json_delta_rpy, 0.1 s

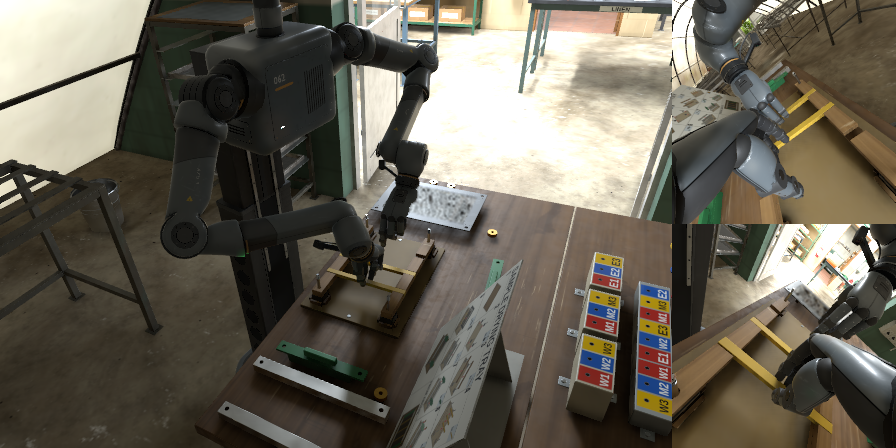R 342 -59 57, 2 -4 -100, -24 97 -4, 9, tips 17 32 123, 25 58 125, 6 57 124, -14 43 56. L 328 90 99, 0 0 -100, -20 98 0, 43, tips 16 -9 126, 27 -87 127, 6 -51 109, -13 -40 67. Base. Camera 920 -827 893, -54 62 -57, 78 62 -6

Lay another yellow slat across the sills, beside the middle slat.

{"right": {"grip": 0.00}, "left": {"grip": 0.73, "thumb": {"thumb_x": -0.3, "thumb_y": 3.3, "thumb_z": -0.9}, "index": {"index_x": 0.4, "index_y": -2.5, "index_z": -0.8}, "middle": {"middle_x": 0.0, "middle_y": 0.5, "middle_z": -2.9}}}
